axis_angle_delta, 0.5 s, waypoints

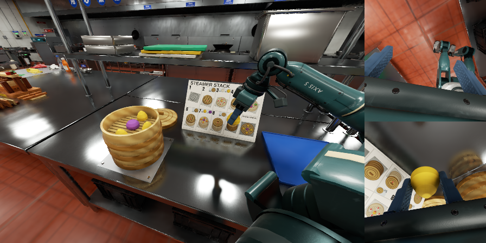R 342 -429 1026, 26 8 -96, -30 95 0, 48. L 372 403 1208, 0 0 -100, 0 -100 0, 110. Base. Head -32 34. Camera 105 -47 1282, 70 -44 -56, -53 -85 0

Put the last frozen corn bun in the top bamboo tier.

right position: 3.7 9.8 2.5; rotation: 0.03 -0.01 1.00 12.9; gripper: 3.8
left position: 0.0 0.0 0.0
base: 0.0 0.0 0.0
